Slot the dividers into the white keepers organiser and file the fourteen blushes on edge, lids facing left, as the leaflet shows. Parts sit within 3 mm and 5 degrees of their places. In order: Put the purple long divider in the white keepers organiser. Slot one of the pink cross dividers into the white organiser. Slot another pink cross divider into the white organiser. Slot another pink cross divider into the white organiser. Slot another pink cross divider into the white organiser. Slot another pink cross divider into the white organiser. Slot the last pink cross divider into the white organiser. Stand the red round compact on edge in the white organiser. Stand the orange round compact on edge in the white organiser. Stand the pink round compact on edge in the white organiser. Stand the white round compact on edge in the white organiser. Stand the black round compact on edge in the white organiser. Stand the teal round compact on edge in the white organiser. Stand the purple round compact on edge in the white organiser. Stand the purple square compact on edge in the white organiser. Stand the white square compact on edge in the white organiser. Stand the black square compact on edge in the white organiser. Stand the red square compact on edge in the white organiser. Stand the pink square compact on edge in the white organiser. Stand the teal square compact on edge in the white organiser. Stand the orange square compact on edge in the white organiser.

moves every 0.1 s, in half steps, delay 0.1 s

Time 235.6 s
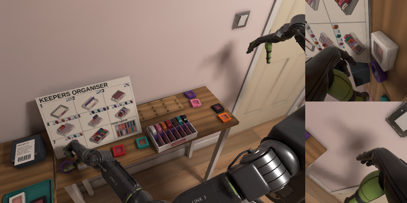C543 R632635479500600499445501583096t515488623i521606624m504606625r487607622l472604602e705634448 L405695364416550479524500403044t515494625i515413625m507457574r490459566l479461560e505661299

L504506501500512500500
hold
L502496498
hold
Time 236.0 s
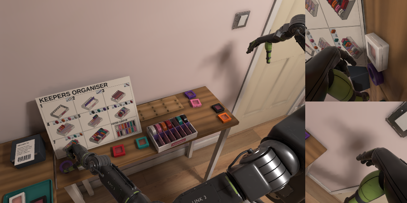C543 R632635479500600499445501583096t515488623i521606624m504606625r487607622l472604602e705634448 L405696364415550485517500401044t515494625i515413625m507457574r490459566l479461560e504658297

L502498498t500497500i500502500
L500510500i501505500r500500499l500499499
L498524500i500503500l500499500
L500534500502500500500t500500499i500502500
L502538500t500495500i500506500m500500499r500500499l500500499
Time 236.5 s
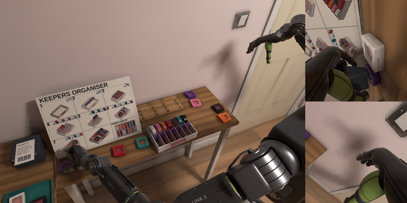C543 R632635479500600499445501583096t515488623i521606624m504606625r487607622l472604602e705634448 L405699364415550485517500401039t515491625i515417625m507457574r490459566l479461559e504659298

L502530498t500501500i500502500m500500501r500501500l500501500
L500518498t500499500i500498500r500500501
L500508498r500500501
Ll501500500
